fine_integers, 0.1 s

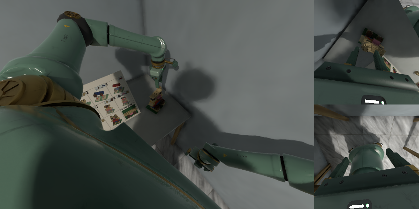R 321 -70 709, 0 0 -100, 0 -100 0, 110. L 479 341 952, 2 -5 -100, -95 -32 0, 43. Base. Head 40 54. Camera 112 47 1390, 44 37 -81, 64 -77 0
32136,-6951,70851,-31404,8,45,11000,47890,34088,95242,25289,-18147,630,4330,0,0,0,6993,9510

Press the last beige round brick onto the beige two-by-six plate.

32152,-6949,70833,-31403,6,48,11000,47892,34124,96290,25515,-18309,34,4330,8,-3,-3,6981,9513
